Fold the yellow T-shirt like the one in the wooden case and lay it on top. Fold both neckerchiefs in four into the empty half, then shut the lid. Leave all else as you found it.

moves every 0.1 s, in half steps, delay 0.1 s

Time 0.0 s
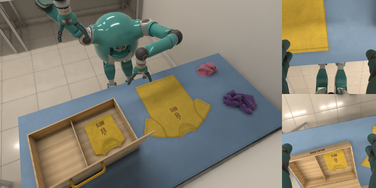C555 R417647446500600500596500528126t500425646i512574647m488574647e370625492 L511715427501600500404501471126t500575645i512426647m488426647e565662477

hold
L516484502496500499500
L540458502490500497500
L555438502483500496500
L556436503483500496500
L556436503485500494500
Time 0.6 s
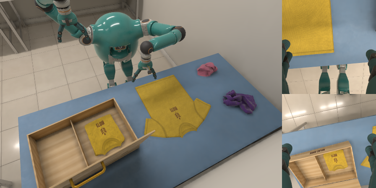C555 R417647446501600500596500528126t500425646i512574647m488574647e370625492 L521703427503599490404500471126t500575645i512426647m488426647e572657484

L559438503485500494500
L558436502483500496500
L558438502483500496500
L556438503485500494500
L558438502485500494500
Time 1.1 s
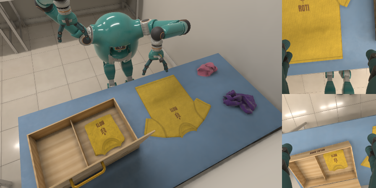C555 R417647446501600500596499528126t500425646i512574647m488574647e370625492 L537686428508597475404500471126t500575645i512426647m488426647e580652495

L559438503483500496500e520482541
L559438503483500496500e519482543
L559436503482500494500
L556438503482500494500
L556438503485500494500
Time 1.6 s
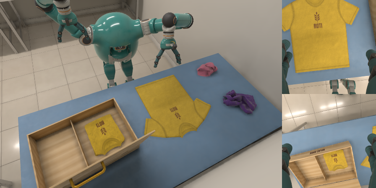C555 R417647446501600500596499528126t500425646i512574647m488574647e370626492 L553669428512591460404500471126t500575645i512426647m488426647e585649506

L558438502485500494500
L558438502483500496500
L558438502483500496500
L558438502483500496500
L556438503483500496500
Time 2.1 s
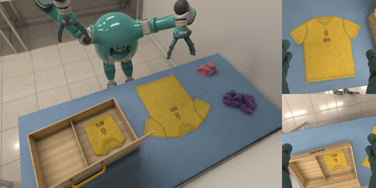C555 R417647446501600500596500528126t500425646i512574647m488574647e370626492 L569652428515584447404500472126t500575645i512426647m488426647e587647512

L543454501486500495500
L519480501
hold
hold
hold
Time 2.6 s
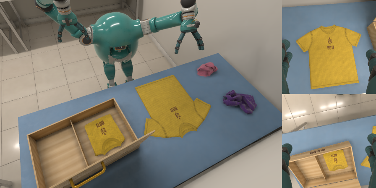C555 R417647446501600500596500528126t500425646i512574647m488574647e370626492 L574645428517580442404500472126t500575645i512426647m488426647e588647514

L504500501501500498500
L527496510503500490500
L552492520507500480500
L565490527509498474500
L566492528507498473500e507496522
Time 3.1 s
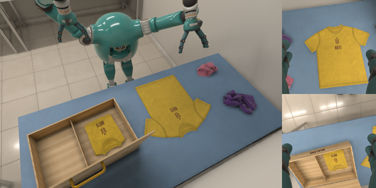C555 R417647446501600500596500528126t500425646i512574647m488574647e370626492 L584644432527579446405513472126t500575645i512426647m488426647e588646516

L565492527507500473500e507496525
L565490527509500474500
L565492527509500474500
L565492527507500473500
L565492527507500473500
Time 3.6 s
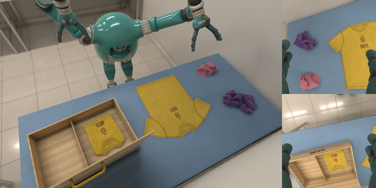C555 R417647446501600500596500528126t500425646i512574647m488574647e370626492 L602641439546574451411538474126t500575645i512426647m488426647e591647522

L565492527507500473500
L566492525509498474500
L566492525509498474500
L566492525507500473500
L561492524506500475500
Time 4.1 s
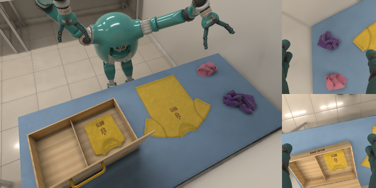C555 R417647446501600500596499528126t500425646i512574647m488574647e370626492 L621639446563564456424560478126t500575645i512426647m488426647e594650528

L537496517504500483500
hold
hold
hold
L479518488497486508500t500497500i500503500m500503500
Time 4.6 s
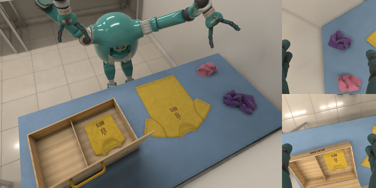C555 R417647446501600500596499528126t500425646i512574647m488574647e370626492 L625638448568560457428566479126t500575645i512426647m488426647e595651530

L457536477496474517500t500494502i500505502m500505502
L446544469494472518500t500497500i500503500m500503500e485486460
L446544469494470518500t500496501i500503501m500503501
L448542473494470518500t500486504i500511503m500511503
L450544474494472518500t500497499i500503499m500503499
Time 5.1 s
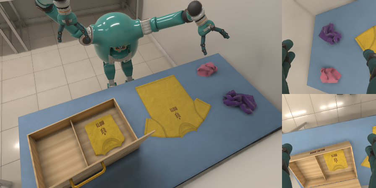C555 R417647446500600500596500528126t500425646i512574647m488574647e370625492 L612649442567569472427553457117t500567648i512433648m488433648e591649519

L448542473493472517500
L449542471493470520500t500500497i500502498m500502498e477490457
L449542471493470520500t500498500i500500499m500500499e472482463
L448542473494470518500t500488502i500509502m500509502e470482466
L450542474494470518500t500497500i500504500m500504500e471488465
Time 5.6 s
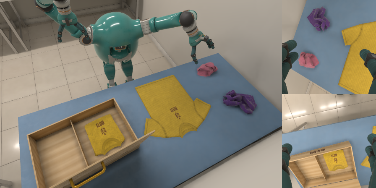C555 R417648446500600500596500528126t500425646i512574647m488574647e370626492 L598661435561578485435538434106t500561647i512438647m488438647e584646508

L450540474493472517500t500495498i500507499m500507499e473488466
L448542473493472517500t500501499i500500499m500500499e473490466
L451542472494472518500t500490501i500507501m500507501e470492466
L451544472494470518500t500498500i500504500m500504500e471498465
L450542474494470518500t500495499i500508499m500508499e473502466
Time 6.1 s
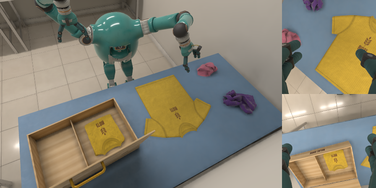C555 R417647446500600500596500528126t500425646i512574647m488574647e370625492 L584673428550586496451524416089t500553647i512446648m488446648e576644499

L451542472493472520500t500501499i500500499m500500499e476506468
L451544472492472519500t500489500i500507500m500507500e476506468
L450544474493470517500t500497500i500505500m500505500e478508469
L450542474494470518500t500491500
L450542474494472518500i500504500m500504500
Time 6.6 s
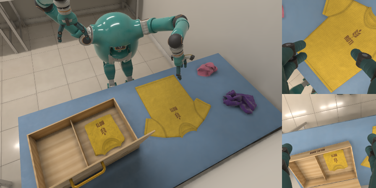C555 R417647446501600500596500528126t500425646i512574647m488574647e370625492 L570685421535594502473512404076t500547646i512454647m488454647e570646490

L453544473494472518500t500496500i500505500m500505500
L453542473493472517500t500495500i500505500m500505500
L451542475493470517500i500505500m500505500
L450544474493470520500t500496500i500505500m500505500
L450544474493472520500t500496500i500505500m500505500
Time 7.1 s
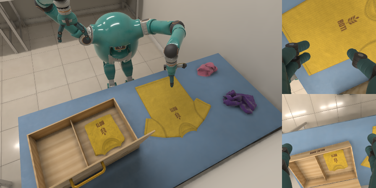C555 R417647446500600500596500528126t500425646i512574647m488574647e370625492 L556697414518598504499504400062t500540646i512460647m488460647e566652482

L451544475493472517500t500495500i500505500m500505500
L451542475493470517500t500495500i500505500m500505500
L451542475494470518500t500495500i500505500m500505500
L456540476494474518500t500495500i500505500m500505500
L472526485495484511500t500498500i500502500m500502500
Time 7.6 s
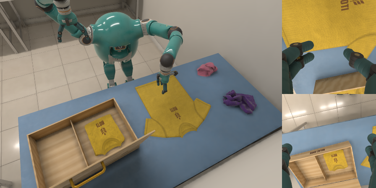C555 R417647446501600500596500528126t500425646i512574647m488574647e370625492 L543709407502600501526500403048t500533646i512467647m488467647e564658478

Lt500491498i500507499m500507499
Lt500498500i500503500m500503500
Lt500493498i500505499m500505499
Lt500503500i500499500m500499500
R498500499 Li500499500m500499500
R491500499500500497500
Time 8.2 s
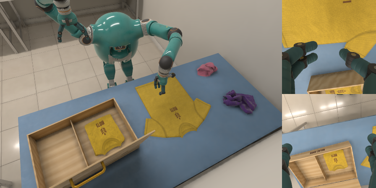C555 R417647446500600500596500528126t500425646i512574647m488574647e370625492 L542710406500600500528500404038t500528645i512472646m488472646e564659478

R481500496500500493500
R473502493501500491500e478514504
R465504490501498488500e474516506
R459506488502496484500e465524504
R453510486503496482500e458530500
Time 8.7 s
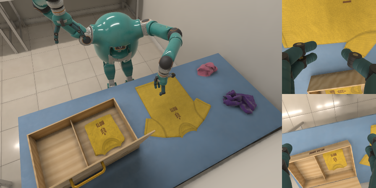C555 R410648445509600500595491529126t500425646i512574647m488574647e363630493 L542710406500600500528500404042t500530645i512471646m488471646e564659478

R447518484504496481500e454538496
R447524482503492478500e450544494
R447532477503490475500e451550490
R451540475504488473500e453556483
R459548471505484472500e456562476
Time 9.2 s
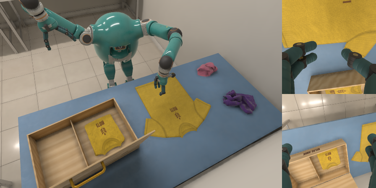C555 R397654440530595505589470534126t500425646i512574647m488574647e349643490 L542710406500600500528500404042t500530645i512471646m488471646e564659478

R470554469505480472500e462566468
R483562466507476473500e469570458
R500568463507470473500e480572446
R517570463505466472500e489570443
R536572464507464473500e501568437
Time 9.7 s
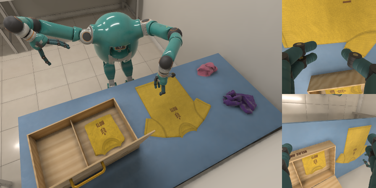C555 R392670431552583520568446550126t500425646i512574647m488574647e342662478 L542710406500600500528500404042t500530645i512471646m488471646e564659478

R553568467505462476500e512562428
R569564468503458478500e527556421
R583560473503456482500e541546419
R595554474499454484500e554534418
R602552474494456488500e565520423
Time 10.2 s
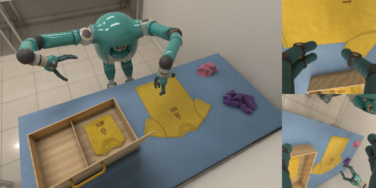C555 R410687423555571545531433567126t500425646i512574647m488574647e351676456 L542710406500600500528500404042t500530645i512471646m488471646e564659478

R606552472490460493500e572510426 Le497494500
R609552467484464498500e583502429 Le497494500
R610548460479466502500e590490436 L500494500500500500500
R604552454473470507500e594484444 L500504500
R596548448466474510500e594476454
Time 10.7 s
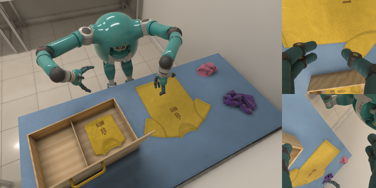C555 R439701413538576553502442582126t500425646i512574647m488574647e374675438 L542710406500600500528500404042t500530645i512471646m488471646e563658478

R586542446462476512500e592472465
R574532445461478514500e586468476 Le500500500
R562526444460478515500e580470484
R554518445461478517500e576472490
R546504449464480516500e568468497
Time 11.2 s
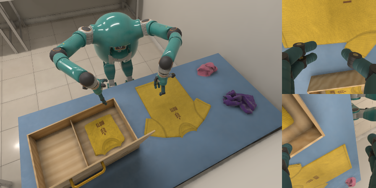C555 R460711398517594529487473595126t500425646i512574647m488574647e398668431 L542710406500600500528500404042t500530645i512471646m488471646e563658477

R539500456467484516500e558470502
R530498462471486513500e546476504
R523494467475486511500e539480503
R517492476481488509500e531482505
R513492485487492505500
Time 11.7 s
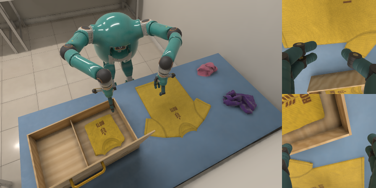C555 R468711387502600505474496596126t500425646i512574647m488574647e411661432 L542710406500600500528500404042t500530645i512471646m488471646e563658477

R506496492492496504500
R502498497
hold
hold
hold
B503503501
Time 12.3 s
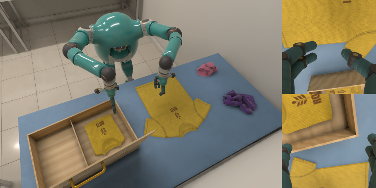C555 R470710385500600500471500596126t500425646i512574647m488574647e412660432 L542710406500600500528500404042t500530645i512471646m488471646e563658478

B507508504
B512514507
B517520509
B521525511
B525529513
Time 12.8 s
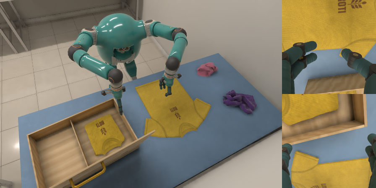C555 R484710381500600500469500595126t500425646i512574647m488574647e425660427 L555710404500600500531500405042t500530645i512471646m488471646e575658476

B527532515
B529535516
B530536516
L502500501 B530536516
B530535516
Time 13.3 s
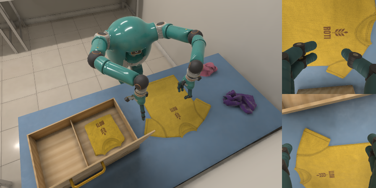C555 R517710373500600500463500593126t500425646i512574647m488574647e455660415 L586710400500600500536500407042t500530645i512471646m488471646e602658473

B528533515
B526530514
B523526512
B519522510
B514517508
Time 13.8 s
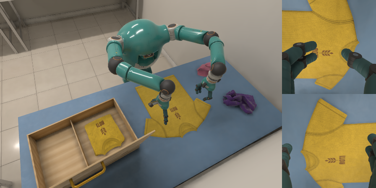C555 R544710368500600500459500591126t500425646i512574647m488574647e481660407 L613710398500600500541500409042t500530645i512471646m488471646e624658472

B509511505
B504505502
hold
hold
hold
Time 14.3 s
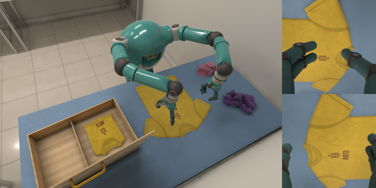C555 R549710367500600500458500591126t500425646i512574647m488574647e485660406 L617710399500600500542500409042t500530645i512471646m488471646e628658472

hold
R503512495t500501500i500499500m500499500 L503514495i500499500m500499500
R505524493t500504501i500497501m500497501 L506524492t500501500i500498500m500498500
R506532492t500515505i500489504m500489504 L507530490
R507530490t500504500i500496500m500496500 L506530492t500502500i500498500m500498500
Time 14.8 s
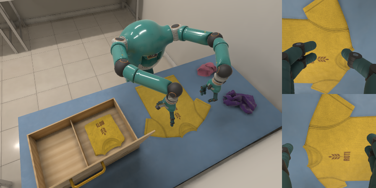C555 R550714366500600500458500591123t500430647i512570648m488570648e486663405 L618714397500600500542500409044t500531645i512470646m488470646e628660471

R506528492 L506530492
R506530492t500501497i500498498m500498498 L506530492t500502500i500498500m500498500
R504530491t500503500i500501500m500501500 L505530489
R504530491t500511502i500492502m500492502 L507528490t500502500
R506528492t500503499i500495499m500495499 L506528492
